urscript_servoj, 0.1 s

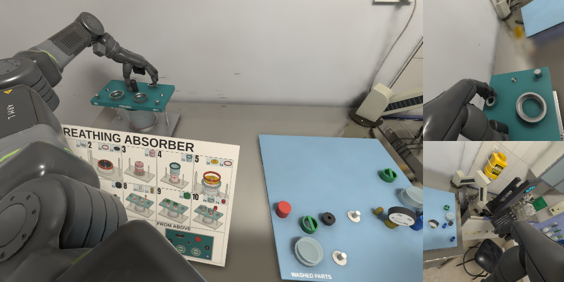R joints 121 66 -60 94 89 -115 28, 365 -384 484, 0 0 -100, 100 0 0, 96, tips 15 -12 123, 21 106 124, 4 106 125, -13 107 122, -28 104 102. L joints 110 84 -108 47 124 -76 -64, 384 687 172, 0 -3 -100, -91 41 -1, 73, tips 15 -5 126, 25 -91 127, 4 -94 125, -10 -43 56, -22 -42 50. Torso joints 379. Base. Head 41 45. Camera 53 57 551, 53 46 -71, 66 -75 0
servoj([2.1159, 1.1436, -1.0449, 1.6451, 1.5596, -2.0041, 0.4890]) # right
rq_move(0) # right
set_thumb([0.015, -0.012, 0.123]) # right
set_index([0.021, 0.106, 0.124]) # right
set_middle([0.004, 0.106, 0.125]) # right
set_ring([-0.013, 0.107, 0.122]) # right
set_little([-0.028, 0.104, 0.102]) # right
servoj([1.9209, 1.4591, -1.8814, 0.8155, 2.1694, -1.3315, -1.1242]) # left
rq_move(61) # left
set_thumb([0.015, -0.005, 0.126]) # left
set_index([0.025, -0.091, 0.127]) # left
set_middle([0.004, -0.094, 0.125]) # left
set_ring([-0.010, -0.043, 0.056]) # left
set_little([-0.022, -0.042, 0.050]) # left
set_torso([0.379])
set_base([0.000, 0.000, 0.0000])
set_head([0.7196, 0.7868])

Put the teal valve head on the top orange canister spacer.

servoj([2.1154, 1.1458, -1.0445, 1.6457, 1.5602, -2.0036, 0.4879]) # right
servoj([1.9133, 1.4567, -1.8810, 0.8170, 2.1662, -1.3307, -1.1198]) # left
rq_move(102) # left
set_thumb([0.018, -0.048, 0.120]) # left
set_index([0.019, -0.065, 0.125]) # left
set_middle([0.008, -0.064, 0.119]) # left
set_ring([-0.010, -0.044, 0.056]) # left
set_base([0.000, 0.000, 0.0002])
